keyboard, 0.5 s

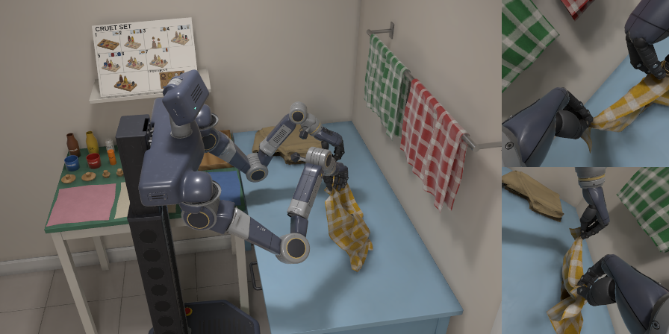R 240 1115 1475, 10 99 3, 50 -8 86, 0, tips 17 40 124, 22 52 126, 6 51 126, -13 47 122, -28 49 109. L 270 1115 1642, 14 99 -3, -97 14 20, 0, tips 13 -46 122, 21 -48 125, 2 -51 126, -13 -47 121, -28 -49 110. Base. Camera 2117, -3 57 82, 100 4 0

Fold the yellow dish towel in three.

R> d14 r18 s48 q9 l2 L> a23 r19 s43 q5 l2
